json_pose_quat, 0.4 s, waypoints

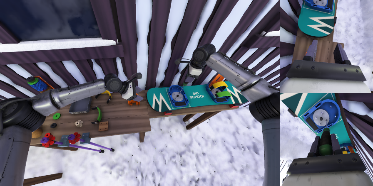R 616 -360 226, 0 0 -100, 93 -35 0, 29. L 537 -35 208, 0 -71 -71, -100 0 0, 50. Base. Head -6 55. Camera 232 -8 662, 57 -6 -82, -11 -99 0
{"right": {"position": [0.616, -0.360, 0.226], "rotation": [0.001, 0.823, 0.568, 0.000], "gripper": 0.029}, "left": {"position": [0.537, -0.035, 0.208], "rotation": [0.270, 0.655, -0.652, 0.271], "gripper": 0.050}, "base": [0.000, 0.000, 0.000], "head": [-0.107, 0.960]}

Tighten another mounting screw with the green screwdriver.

{"right": {"position": [0.616, -0.361, 0.226], "rotation": [0.002, 0.471, 0.882, 0.001], "gripper": 0.000}, "left": {"position": [0.536, -0.035, 0.207]}}
